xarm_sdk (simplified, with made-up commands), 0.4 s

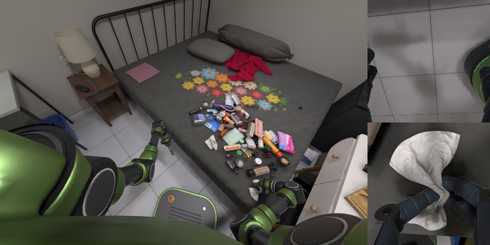R 333 -425 15, 0 0 -100, -37 -93 0, 0, tips 0 6 140, 12 20 144, -12 19 145. L 483 247 -6, 5 0 -100, -69 -73 -3, 126, tips 0 75 145, 12 -74 147, -12 -74 147. Base. Camera 102 18 947, 55 14 -82, 25 -97 0
right.set_servo_cartesian([333.3, -424.6, 14.6, 179.7, 0.2, -21.9])
right.set_gripper_position(0)
right.move_thumb(0.0, 6.4, 139.5)
right.move_index(11.5, 19.5, 144.4)
right.move_middle(-11.5, 19.5, 144.7)
left.set_servo_cartesian([482.9, 246.9, -6.2, -178.0, -2.0, -43.5])
left.set_gripper_position(850)
left.move_thumb(0.0, 75.2, 145.4)
left.move_index(11.5, -74.1, 146.5)
left.move_middle(-11.5, -74.1, 146.5)
base.move(0.0, 0.0, 0.0)

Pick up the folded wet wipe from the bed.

right.set_servo_cartesian([339.8, -418.0, 68.6, 179.5, -4.7, -20.1])
right.move_thumb(0.0, 25.3, 125.7)
right.move_index(11.5, 0.7, 136.5)
right.move_middle(-11.5, -2.2, 135.5)
left.set_servo_cartesian([483.0, 246.8, -6.4, -178.0, -2.0, -43.5])
base.move(0.0, 0.1, 0.0)
